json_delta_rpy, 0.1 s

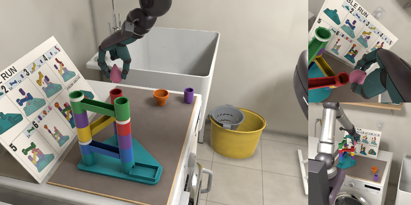R 617 -33 1111, 1 0 -100, 99 -17 1, 28, tips 15 24 124, 24 67 126, 6 68 125, -10 42 56, -22 42 51. Base. Camera 376 647 1505, 16 -81 -57, -98 -18 -2

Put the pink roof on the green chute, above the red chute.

{"arm": {"position": {"x": -9.3, "y": 23.4, "z": 10.0}, "grip": 0.14}}
